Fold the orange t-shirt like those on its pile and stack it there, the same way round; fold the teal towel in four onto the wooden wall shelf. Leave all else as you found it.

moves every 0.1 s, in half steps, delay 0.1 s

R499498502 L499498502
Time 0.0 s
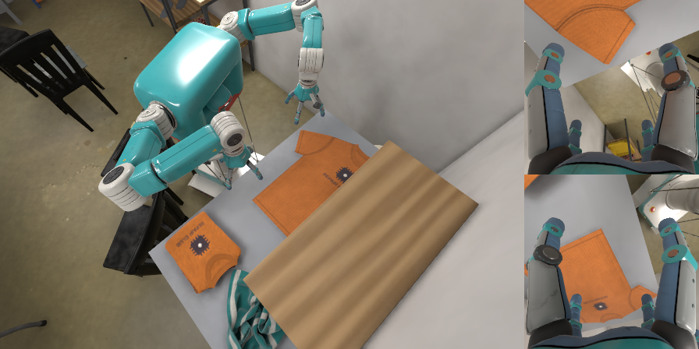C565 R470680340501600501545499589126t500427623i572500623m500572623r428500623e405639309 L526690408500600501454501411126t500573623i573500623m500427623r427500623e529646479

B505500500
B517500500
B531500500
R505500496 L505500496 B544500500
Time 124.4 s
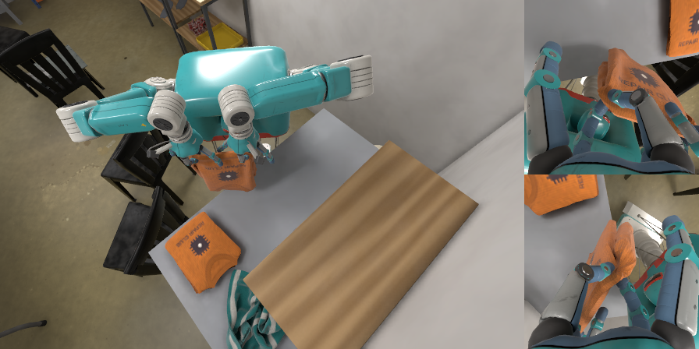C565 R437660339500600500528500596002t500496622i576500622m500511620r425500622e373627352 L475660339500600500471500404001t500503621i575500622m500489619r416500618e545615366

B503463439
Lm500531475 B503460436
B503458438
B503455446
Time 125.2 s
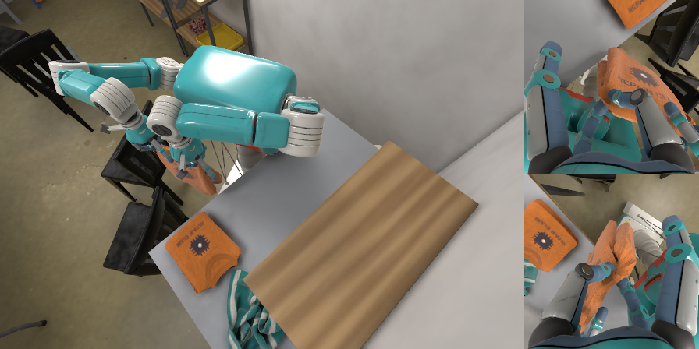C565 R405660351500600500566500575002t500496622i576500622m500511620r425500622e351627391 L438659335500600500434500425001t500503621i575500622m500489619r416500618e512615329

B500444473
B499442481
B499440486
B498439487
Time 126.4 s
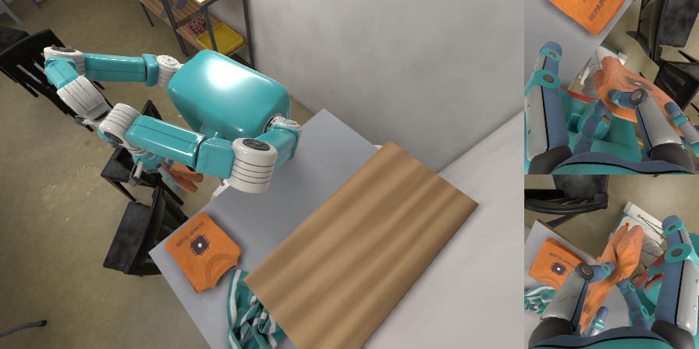C565 R383660347500600500579500561002t500496622i576500622m500511620r425500622e338627400 L413660325500600500421500439001t500503621i575500622m500488619r416500618e483615304

B545440522
B538441523
R503496502 L505496503 B525441523
B509441525
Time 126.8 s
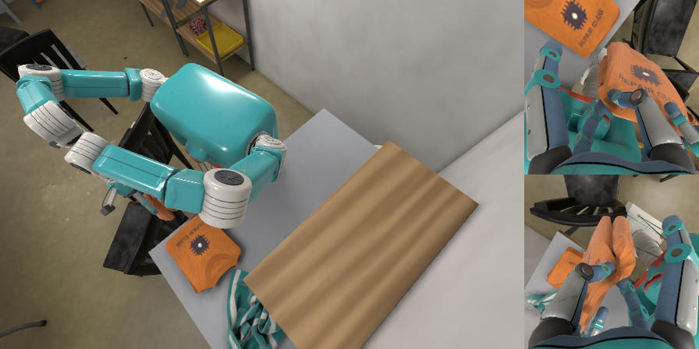C565 R372660333501600501579499561002t500496622i576500622m500511620r425500622e328627386 L403660311500600500420500439001t500503621i575500622m500488620r416500618e472614290

B500441533
B495443534
B494446524
B494447533
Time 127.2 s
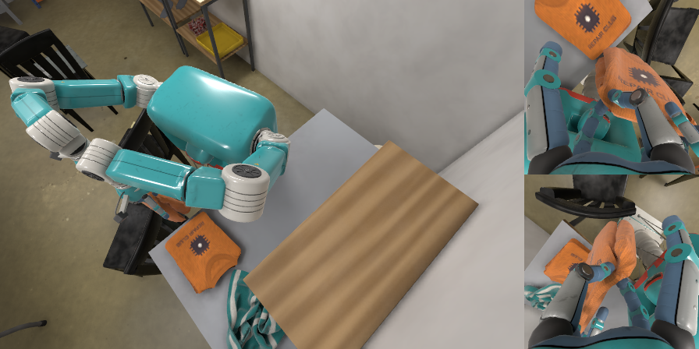C565 R380659327500600500572500570002t500496622i576500622m500511620r425500622e328627375 L412659309499600500428500431001t500503621i575500622m500488619r416500618e482614294

R499496502 L499498502 B495448551
R509496501 L509494501500498500500 B494450559
B493454551
B494457551
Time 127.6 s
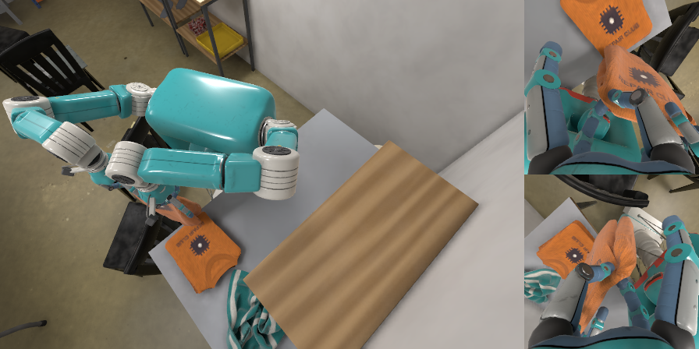C565 R393659319500600500557500582002t500496622i576500622m500511620r425500622e333627358 L428659307500600500443500418001t500503621i575500622m500489619r416500618e497614305

B495460548
L501498498 B496462546
B496464541
B497466531
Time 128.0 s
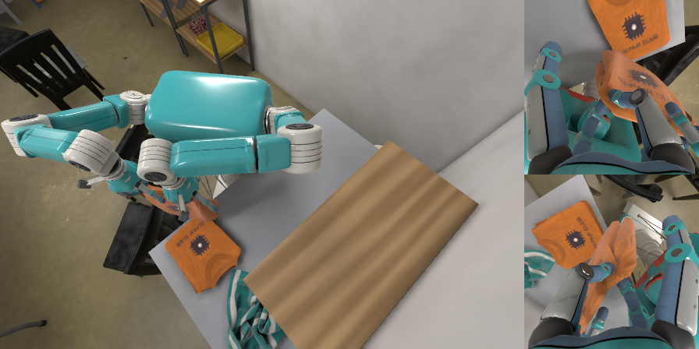C565 R406660314500600500542500591002t500496622i576500622m500511620r425500622e342627339 L443660309500600500459500409001t500503621i575500622m500489619r416500618e514615322

B497468516
hold
L499496504
hold
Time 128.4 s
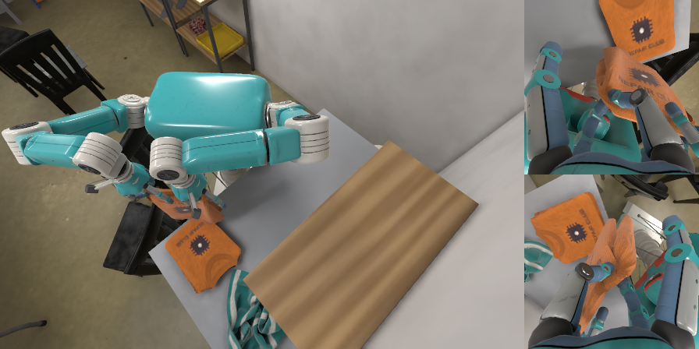C565 R408660313500600500539499592002t500496622i576500622m500511620r425500622e343627336 L445660310500600500462500408001t500503621i575500622m500489619r416500618e516615325

R499498502
hold
hold
Lm500531474
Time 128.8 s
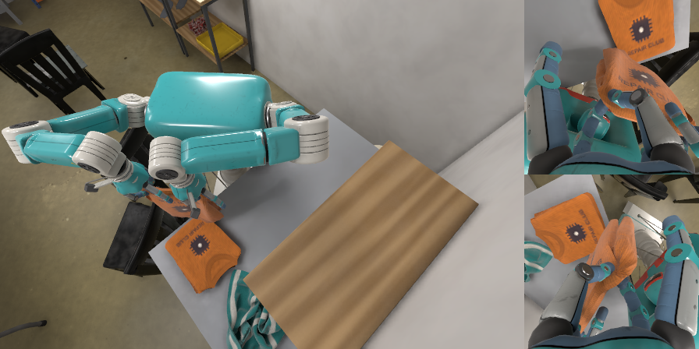C565 R408660314500600500539500592002t500496622i576500622m500511621r425500622e343627337 L445660310500600500461500408001t500503621i575500622m500489620r416500618e516615325

hold
hold
hold
B500500500
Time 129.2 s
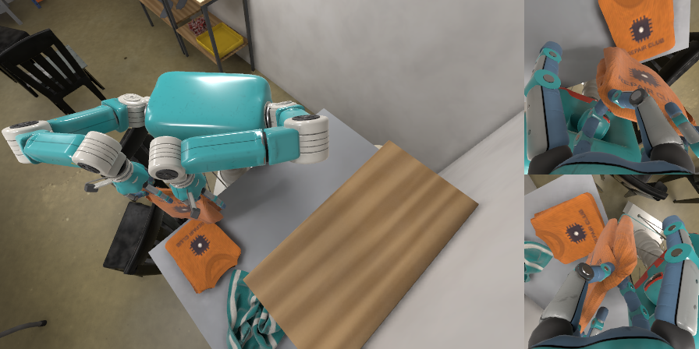C565 R408660313500600500539500592002t500496622i576500622m500511621r425500622e343627337 L445660310500600500461500408001t500502621i575500622m500489620r416500618e515615325

hold
hold
hold
hold
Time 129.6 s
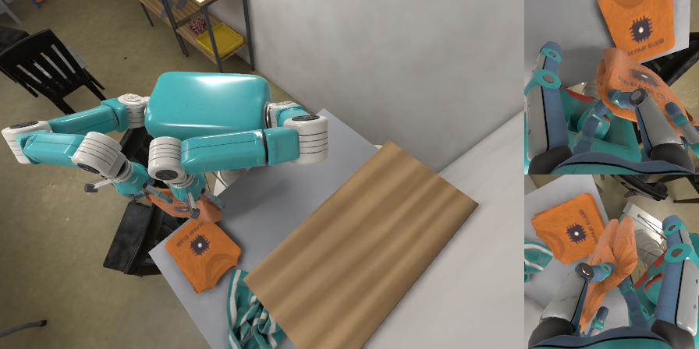C565 R408660313500600500539500592002t500496622i576500622m500511621r425500622e343627337 L445660309500600500461500408001t500503621i575500622m500489620r416500618e515615324

hold
hold
hold
hold
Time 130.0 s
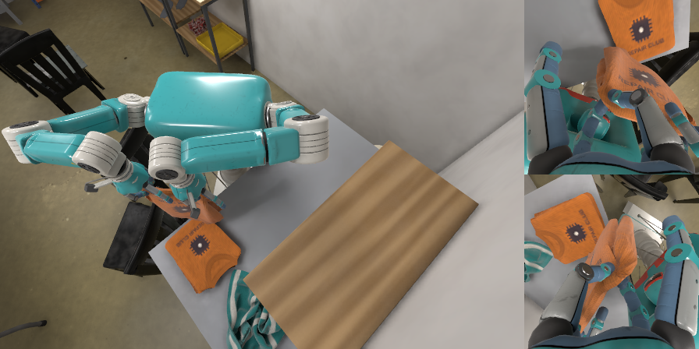C565 R408660313500600500539500592002t500496622i576500622m500511621r425500622e343627337 L445660309500600500461500408001t500503621i575500622m500489620r416500618e515615324

hold
hold
hold
hold
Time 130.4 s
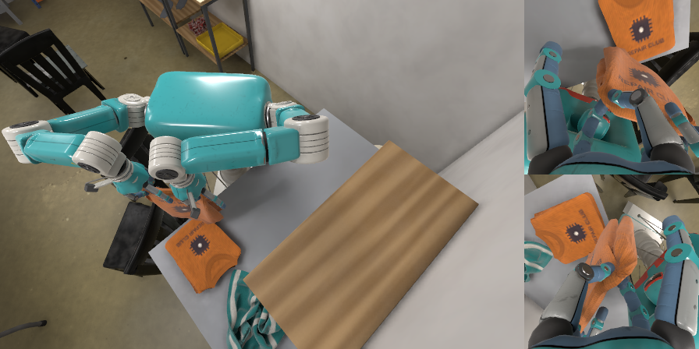C565 R408660313500600500539500592002t500496622i576500622m500511621r425500622e343627337 L445660310500600500461500408001t500503621i575500622m500488620r416500618e515615325

hold
hold
hold
hold
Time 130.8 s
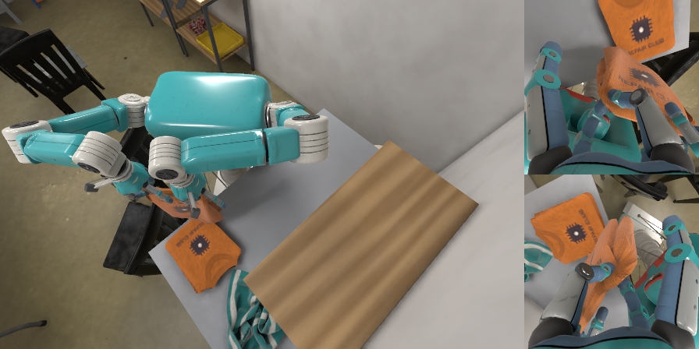C565 R408660313500600500539500592002t500496622i576500622m500511621r425500622e343627337 L445660310500600500461500408001t500503621i575500622m500488620r416500618e515615325

hold
hold
hold
hold
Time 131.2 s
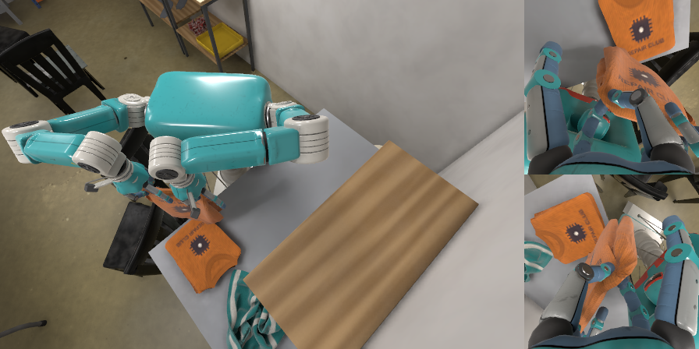C565 R408660313500600500539500592002t500496622i576500622m500511621r425500622e343627337 L445660310500600500461500408001t500503621i575500622m500488620r416500618e515615325

hold
hold
hold
hold
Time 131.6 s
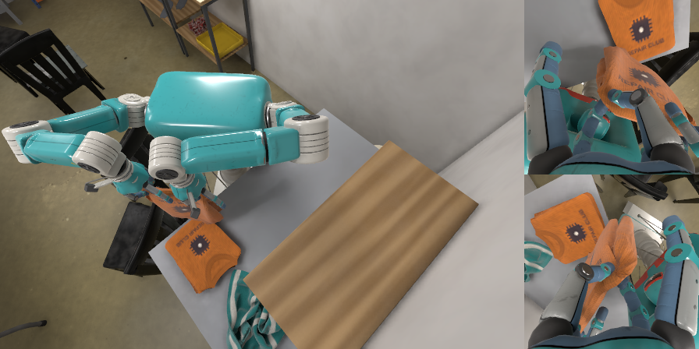C565 R408660313500600500539500592002t500496622i576500622m500511621r425500622e343627337 L445660310500600500461500408001t500503621i575500622m500488620r416500618e515615325

hold
hold
hold
hold
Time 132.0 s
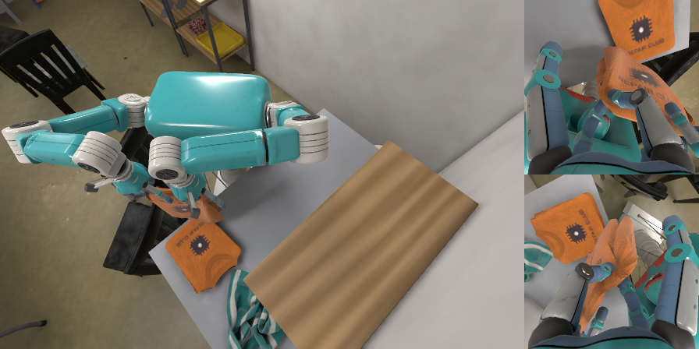C565 R408660313500600500539500592002t500496622i576500622m500511621r425500622e343627337 L445660309500600500461500408001t500503621i575500622m500488620r416500618e515615325

hold
R501498496498496499500 L502498501498496499500
R503498488497492501500 L504498498497492501500
R505496479496488499500e510494500 L506496495494488501500
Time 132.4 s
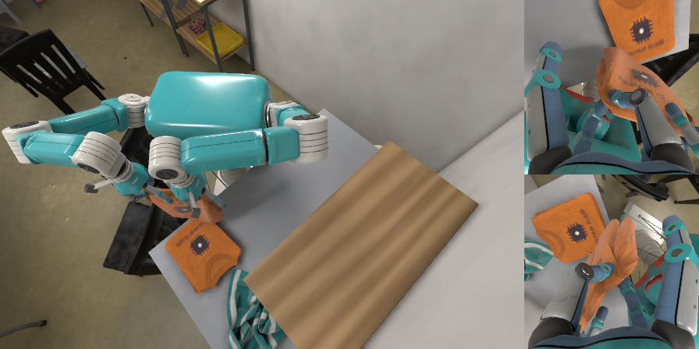C565 R408660312500600499537501593002t500496622i576500622m500511621r425500622e343627337 L445660309500600499464499407001t500503621i575500622m500488620r416500618e516614325

R506496473494484501500e511486505 L507496493494484501500
R509496470493482500500e514492500 L507496493493482500500
R509496465493482500500e516502491 L508498491493482500500
R511496462493480500500 L509498487493482500500
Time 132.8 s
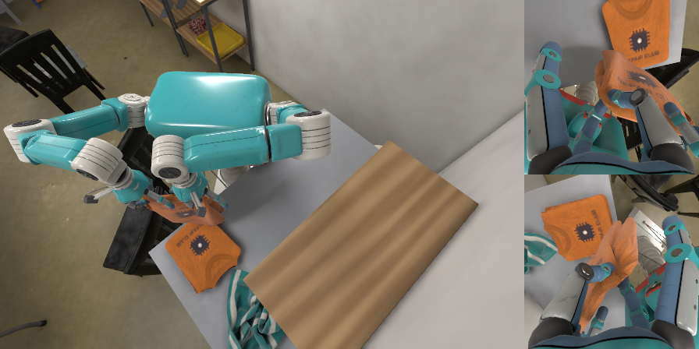C565 R410660306500600495526504596002t500496622i576500622m500511621r425500622e345626337 L446659307500600495474495404001t500503621i575500622m500489620r416500618e517613326

R513496463491480499500 L509496487493480500500
R513498463491480499500 L509496487492480497500
R513498463491480499500 L511496488492480497500
R514498461492482497500 L510498485491480499500
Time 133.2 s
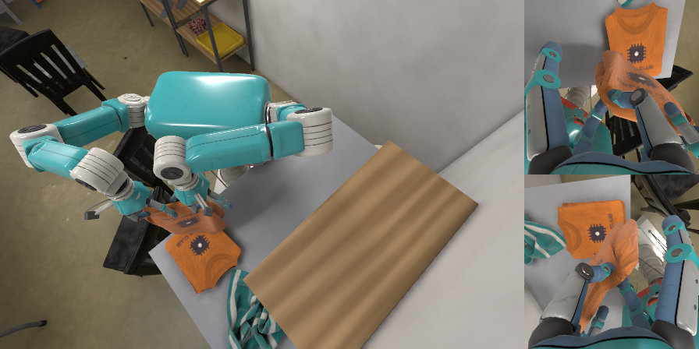C565 R412660296502599489510511599002t500496622i576500622m500511620r425500622e350628333 L449659303503599489490489401001t500503621i575500622m500489620r416500618e518612327

R517496461492482497500m500467471 L510498485491480499500
R519496462491482499500 L510496485492482497500
R519496462489480498500 L511496483492482497500
R520498460491482496500 L512498482492482497500
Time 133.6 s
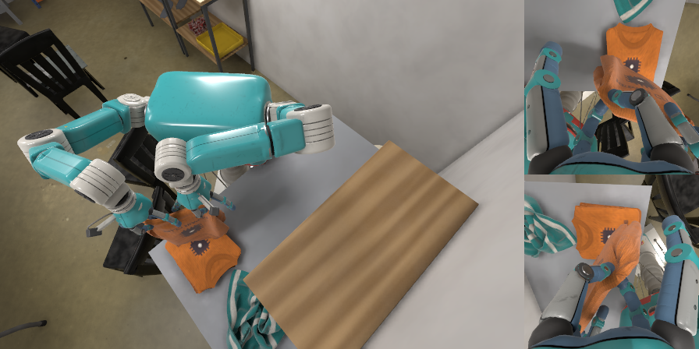C565 R416659288505599484499516599002t500496622i576500622m500511620r425500622e353629331 L451659300505599484501484401001t500503621i575500622m500489619r416500618e518611328

R521498461491484496500e522504493 L512498482491482496500
R522498464491484496500e522502493 L512498482491484496500
R522496464491484496500e522504493 L514496483491484496500
R522496464492484494500 L515496481491484496500
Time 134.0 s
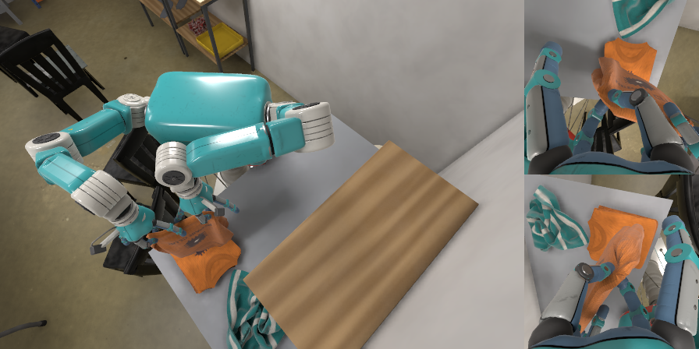C565 R420659279510597479487523597002t500496622i576500622m500511620r425500622e358631330 L453660295510597479513478403001t500503621i575500622m500489620r416500618e517611329

R523498462492484494500 L513498480491486496500
R523498462492486494500 L515498478492486494500
R524500465491486496500 L516498480492486494500
R525500466491486496500 L516500480492486494500
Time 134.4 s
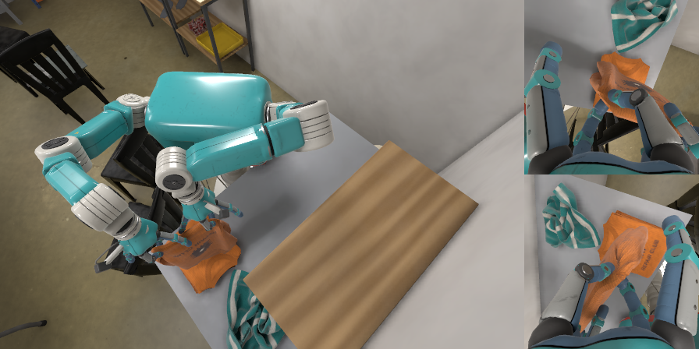C565 R425660271516595475477529593002t500496622i576500622m500511620r425500622e363633327 L457660290516595474523471407001t500503621i575500622m500489619r416500618e516610329

R526500465492488494500 L516502480492488494500
R526500465491488492500 L516502477492488494500
R526500465490488493500 L517502475492488494500
R525502466492488494500 L517502478492488494500
